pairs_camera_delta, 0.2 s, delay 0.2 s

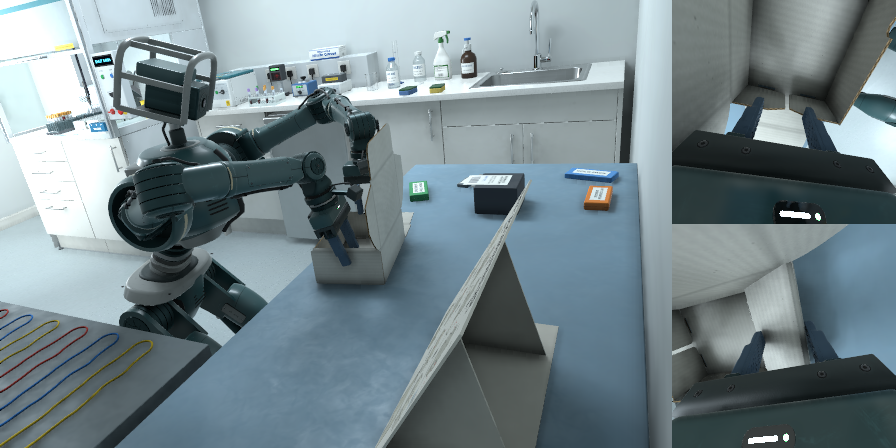R 29 61 1126, 42 84 34, -28 48 -83, 56. L 92 -39 1292, 17 92 37, -94 3 35, 55. Base. Camera 546, -15 -92 -37

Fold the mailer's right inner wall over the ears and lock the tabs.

R: position x=+11 y=+28 z=+1 rotation rx=-7.1 ry=+3.8 rz=-5.3 grip=-17 | L: position x=+0 y=+12 z=+6 rotation rx=+0.5 ry=-0.4 rz=+1.0 grip=+1 | base forward=+0 left=+0 turn_left=+0.0
